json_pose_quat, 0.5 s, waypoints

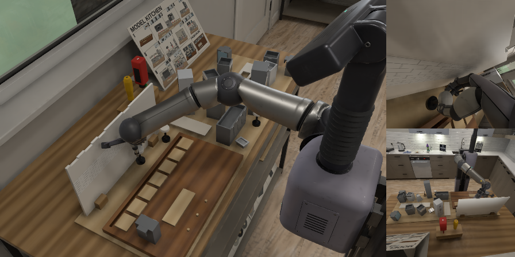R 632 -86 108, 0 0 -100, 53 -85 0, 26, tips 14 19 104, 20 57 105, 5 59 105, -8 36 47. Base. Camera 48 546 993, 36 -62 -69, -88 -47 -4
{"arm": {"position": [0.632, -0.086, 0.108], "rotation": [0.001, 0.961, 0.275, -0.001], "gripper": 0.026, "thumb": [0.014, 0.019, 0.104], "index": [0.020, 0.057, 0.105], "middle": [0.005, 0.059, 0.105], "ring": [-0.008, 0.036, 0.047]}, "base": [0.000, 0.000, 0.000]}

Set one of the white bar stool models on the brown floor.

{"arm": {"position": [0.541, -0.154, 0.123], "rotation": [0.001, 0.844, 0.537, -0.003], "gripper": 0.012, "thumb": [0.014, 0.033, 0.101], "index": [0.019, 0.049, 0.103], "middle": [0.005, 0.052, 0.103]}}
